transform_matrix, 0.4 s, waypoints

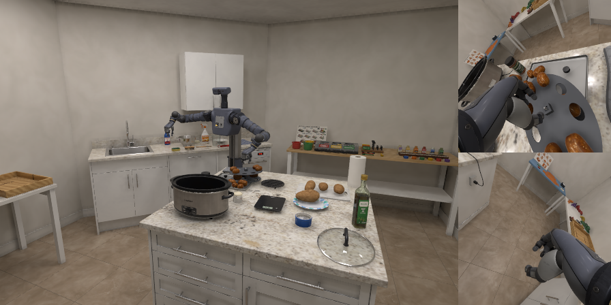R 520 -291 288, 0 -1 -100, 97 26 0, 22, tips 15 21 124, 15 73 126, 7 43 74, -10 40 66, -21 39 59. L 410 616 158, 1 0 -100, -89 46 -1, 18, tips 15 -23 124, 15 -69 125, 6 -43 73, -10 -40 65, -21 -40 58. Base. Camera 1972 1981 715, -69 -69 -22, -71 71 0
right matrix: -0.259 0.966 -0.002 0.520 0.966 0.259 -0.006 -0.291 -0.006 -0.003 -1.000 0.288; gripper: 0.022; thumb: 0.015 0.021 0.124; index: 0.015 0.073 0.126; middle: 0.007 0.043 0.074; ring: -0.010 0.040 0.066; little: -0.021 0.039 0.059
left matrix: -0.464 -0.886 0.006 0.410 -0.886 0.464 -0.004 0.616 0.000 -0.007 -1.000 0.158; gripper: 0.018; thumb: 0.015 -0.023 0.124; index: 0.015 -0.069 0.125; middle: 0.006 -0.043 0.073; ring: -0.010 -0.040 0.065; little: -0.021 -0.040 0.058
base: 0.000 0.000 0.000

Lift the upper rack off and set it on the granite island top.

right matrix: -0.259 0.966 -0.002 0.520 0.966 0.259 -0.006 -0.291 -0.006 -0.004 -1.000 0.288; middle: 0.007 0.043 0.075; little: -0.022 0.039 0.059
left matrix: -0.464 -0.886 -0.003 0.408 -0.886 0.464 -0.001 0.616 0.003 0.002 -1.000 0.104; gripper: 0.023; thumb: 0.015 -0.021 0.125; index: 0.015 -0.074 0.126; middle: 0.006 -0.044 0.075; ring: -0.010 -0.040 0.066; little: -0.021 -0.040 0.059
base: 0.000 0.000 0.001
